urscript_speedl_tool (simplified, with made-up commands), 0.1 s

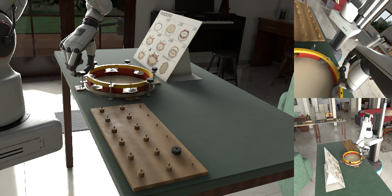R -233 371 1091, 0 100 0, -51 0 -86, 11, tips 23 44 154, 26 88 157, 9 64 89, -14 60 80, -31 59 73. Base. Camera 426, 2 38 92, 100 -6 0

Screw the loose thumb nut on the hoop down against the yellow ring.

speedl(in_tool([0.002, 0.006, -0.001, 0.02, 0.02, -1.18]), a=5)
rq_move(226)
set_thumb([-0.001, -0.013, 0.000])
set_index([-0.002, 0.015, -0.004])
set_middle([0.000, 0.000, 0.000])
set_ring([0.000, 0.000, 0.000])
set_little([0.000, 0.000, 0.000])
set_base([0.000, 0.000, 0.00])
